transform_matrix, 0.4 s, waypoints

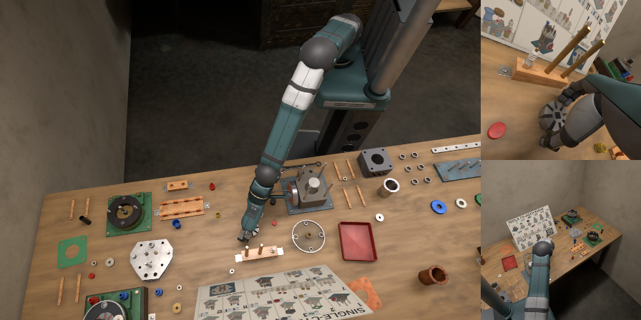R 351 615 23, 1 2 -100, 45 89 3, 68, tips 15 5 124, 21 88 125, 4 88 125. Base. Camera 363 904 1014, 4 -49 -87, -100 -6 -1
matrix: -0.894 0.448 0.011 0.351 0.448 0.893 0.025 0.615 0.001 0.027 -1.000 0.023; gripper: 0.068; thumb: 0.015 0.005 0.124; index: 0.021 0.088 0.125; middle: 0.004 0.088 0.125
base: 0.000 0.000 0.000

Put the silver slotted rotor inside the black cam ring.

matrix: -0.900 0.435 0.013 0.350 0.436 0.900 0.024 0.615 -0.001 0.027 -1.000 0.023; gripper: 0.055; thumb: 0.015 0.012 0.124; index: 0.021 0.081 0.125; middle: 0.004 0.081 0.125
base: 0.001 0.000 0.000
